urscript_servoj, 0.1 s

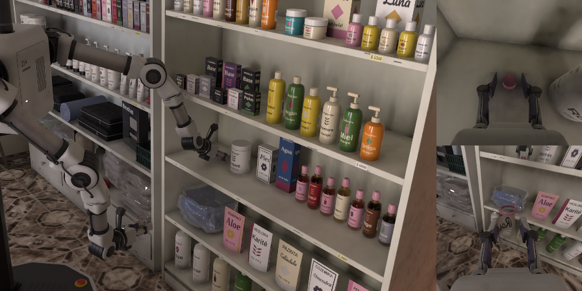R joints 47 -17 46 130 -72 -17, 432 122 555, 44 89 -15, 89 -41 19, 40. L joints 80 13 57 52 41 160, 690 521 682, 53 67 -52, 78 -63 0, 48. Torso joints 653. Camera 756 -1383 1508, -4 92 -38, 100 6 4
servoj([0.8129, -0.2918, 0.8094, 2.2653, -1.2506, -0.3054]) # right
rq_move(149) # right
servoj([1.4026, 0.2244, 1.0018, 0.9075, 0.7113, 2.7977]) # left
rq_move(127) # left
set_torso([0.653])

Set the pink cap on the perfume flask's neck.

rq_move(179) # right
servoj([1.3996, 0.2245, 0.9957, 0.9066, 0.7088, 2.7974]) # left
